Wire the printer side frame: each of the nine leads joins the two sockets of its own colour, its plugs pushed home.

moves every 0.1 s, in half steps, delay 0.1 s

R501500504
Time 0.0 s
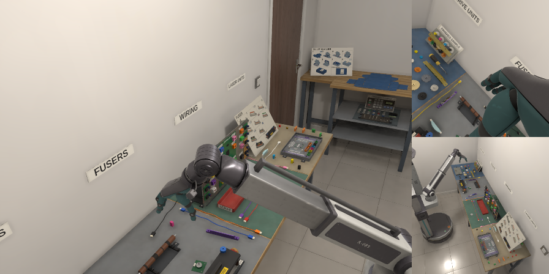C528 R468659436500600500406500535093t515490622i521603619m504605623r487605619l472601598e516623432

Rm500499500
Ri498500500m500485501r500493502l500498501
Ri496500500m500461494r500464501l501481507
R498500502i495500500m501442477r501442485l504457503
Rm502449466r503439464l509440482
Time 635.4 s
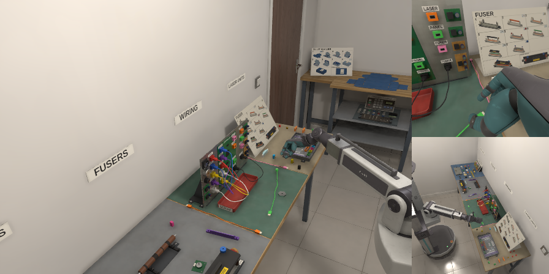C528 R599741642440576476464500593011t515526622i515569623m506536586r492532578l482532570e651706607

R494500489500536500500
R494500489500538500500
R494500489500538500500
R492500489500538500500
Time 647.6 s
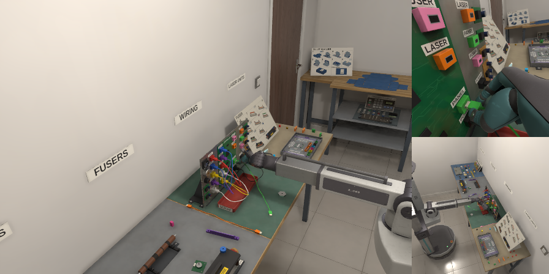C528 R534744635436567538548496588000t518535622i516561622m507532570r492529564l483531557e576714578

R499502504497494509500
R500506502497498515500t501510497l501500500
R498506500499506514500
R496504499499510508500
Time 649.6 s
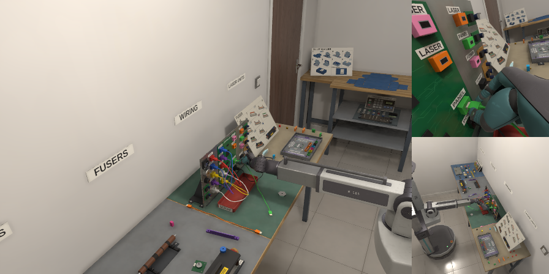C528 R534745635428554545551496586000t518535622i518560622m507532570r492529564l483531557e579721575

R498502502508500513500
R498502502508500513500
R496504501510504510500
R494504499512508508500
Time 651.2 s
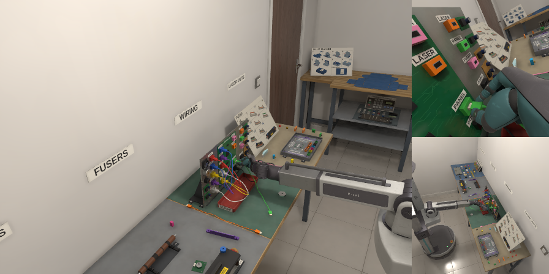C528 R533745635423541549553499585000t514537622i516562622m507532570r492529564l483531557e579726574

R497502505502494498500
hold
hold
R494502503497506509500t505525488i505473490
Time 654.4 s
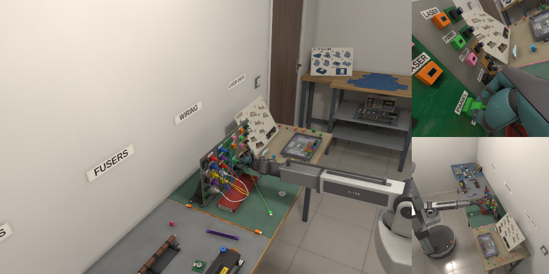C528 R532745636418537543551517584000t513537622i516561622m507532570r492529564l483531557e580723576

R492502503499496496500
R493502505500494498500
hold
R492502503500498500500
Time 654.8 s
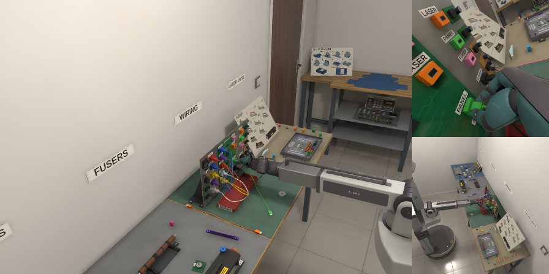C528 R532745636418539543552517584000t513537622i516561622m507532570r492529564l483531557e580722577

hold
R492502503500500498500t509531484i505471488
R490502502501504494500t509533482i506469487
R488502502501504492500i506468487
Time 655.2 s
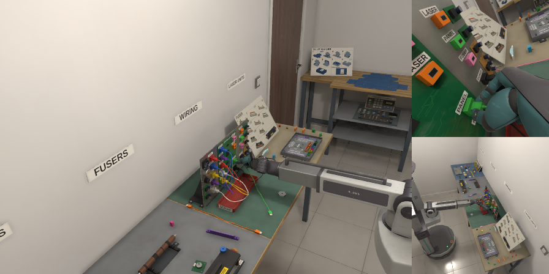C528 R532745636420541543553516583000t514537622i516561622m507532570r492529564l483531557e579722577

R491502504501496496500t509533482
R491504506502488500500
R491504506503494504500
R491504504503502504500
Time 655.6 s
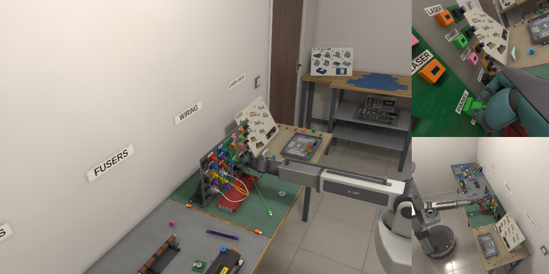C528 R532745636418541541550514585000t514537622i516561622m507532570r492529564l483531557e580722577

R488504502
hold
hold
R494502501t508526487i504476491
R500502500t508521491i503481494
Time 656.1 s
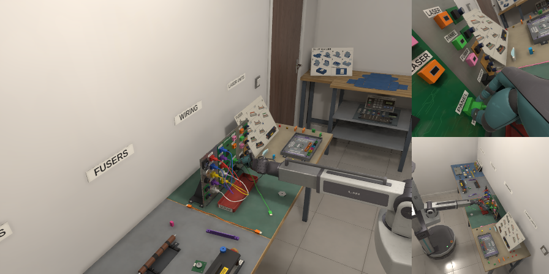C528 R532745636419540543551514585000t514537622i516561622m507532570r492529564l483531557e580723577

R500500500t507517493i501485496
R500498500t505514495i499487497
R500500500t504510497i501491498
Rm500500501
Rt504510497i501493499m500500502l501500502
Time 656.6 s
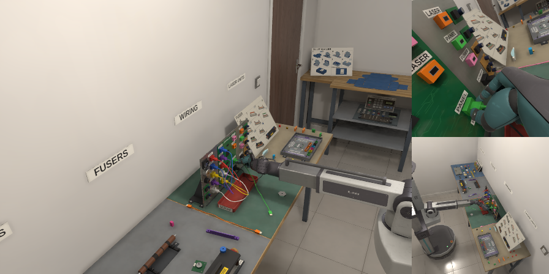C528 R532745636419540542551514585000t515536623i516562622m507532572r492529565l483531557e581722576

Rt503509497m500500503r499501501l501500503
R500500500i500494499m500501504r499501502l501500504
Rt502508497m500501504r499500502l500500504
Rt502506498i500496499r500500501l500500502
Rt501502500i501498500m500500499r500500499l500500499
R502500498t501500500i501500500m500499497r500500498
Rt500499500r500500498
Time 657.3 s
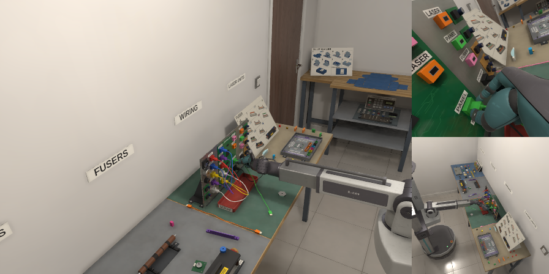C528 R532745636419540542551514585000t515535623i516563622m507533574r492529567l483531559e581722576

R502500498i499500500
R511494494t500499500i499501500
R526486485t500497500i499503500
R539474479501496494500t500492499i499507500m500501503r500500503l500500502
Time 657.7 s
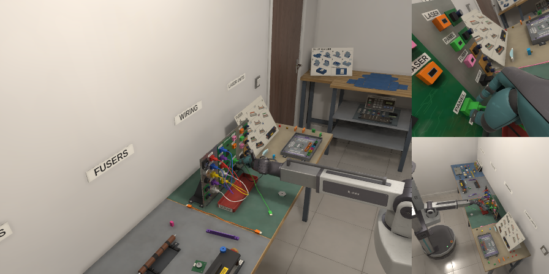C528 R535743634419540542551514585000t515534623i516565623m507532572r492529566l482531558e584721574

R546464475502490487500t500492499m500502507r500500505l500501505
R550454475502484479500i500503500m500501506r500499506
R550446475503480473500t500498500i500499500m500500507r500500505l501500506
R544446474503476473500m500501506r499502506l500501508
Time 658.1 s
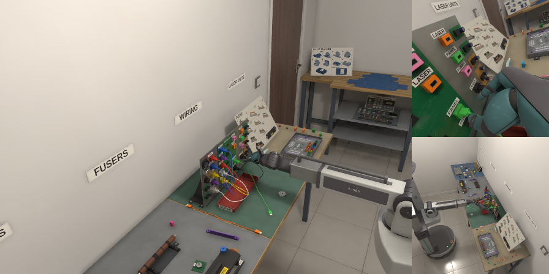C528 R546734628421551534543505590010t515526622i515570623m507534579r492529572l483531564e596710570

R533450472502472477500m500501505r499502505
R523454471501468484500r499501502
R515458471502464487500m499502503r500501501l500501502
R509460470501464492500
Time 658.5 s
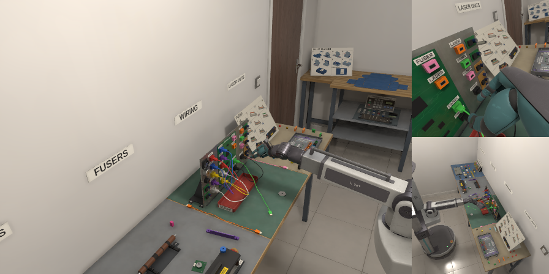C528 R552724621423561517521500598010t515526622i515569623m506535585r491531578l482532569e607699569

R505462471501464494500
R503466469501462494500
R505470471499462494500l500500501
R505474471499462494500
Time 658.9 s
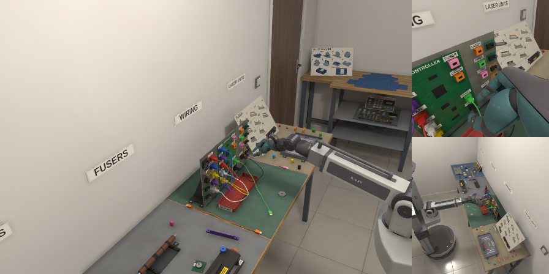C528 R553716613424565496494499600011t515526622i515569623m506536586r491532578l482532570e614692571

R505478471501462494500
R505482471501462494500
R505486473499462496500
R508494474499460496500
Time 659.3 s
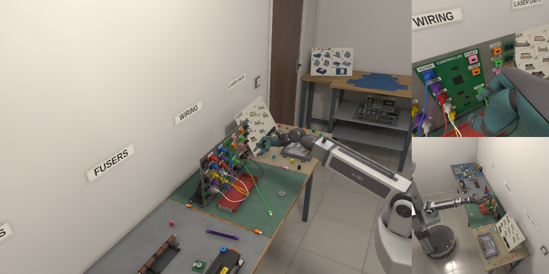C528 R555712606430568476466499594011t515526622i515569623m506536586r491532578l482532570e619687575

R508498474501462496500
R508500474501462496500
R508502474502462498500
R508504474502462498500
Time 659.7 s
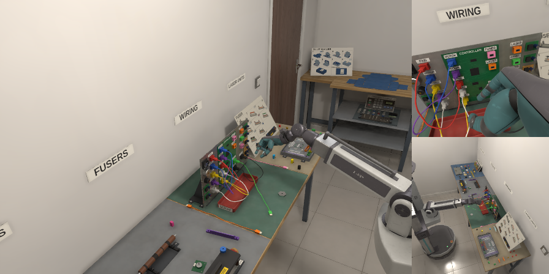C528 R557711599441570459441499581011t515526622i515569623m506536586r491532578l482532570e621686581

R505504473501462496500
R506504475501462496500
R506502475499464496500
R504502479500470498500
